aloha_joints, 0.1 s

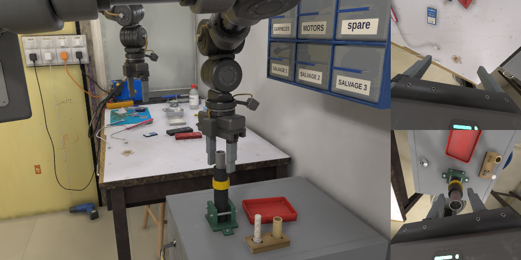R joints 95 24 -113 101 -68 1 161, 508 -184 159, -1 0 -100, 9 -100 0, 54. L joints 108 41 -119 97 -71 11 144, 541 344 238, 0 0 -100, 0 -100 0, 110. Torso joints 748. Base. Camera 72 -749 460, 52 80 -29, 83 -55 -3
[1.877, 0.713, -2.082, 1.687, -1.239, 0.194, 2.517, 1.00, 1.654, 0.414, -1.976, 1.762, -1.193, 0.013, 2.815, 0.49, 0.748, 0.000, 0.000, 0.000]

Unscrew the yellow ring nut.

[1.877, 0.714, -2.082, 1.687, -1.239, 0.194, 2.517, 1.00, 1.607, 0.402, -2.003, 1.731, -1.154, -0.034, 2.796, 0.49, 0.748, 0.000, 0.000, 0.000]
